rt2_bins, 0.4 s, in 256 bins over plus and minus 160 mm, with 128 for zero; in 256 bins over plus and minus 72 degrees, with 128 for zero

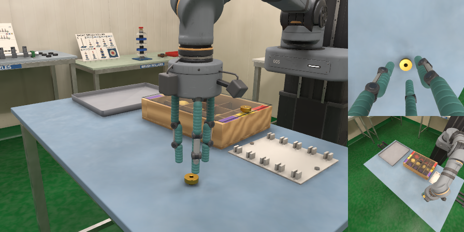R 694 151 57, 0 0 -100, 56 83 0, 48. Base. Camera 1074 562 336, -59 -74 -32, -78 63 0

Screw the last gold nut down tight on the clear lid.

0 129 125 96 128 129 127 160 128 128 128
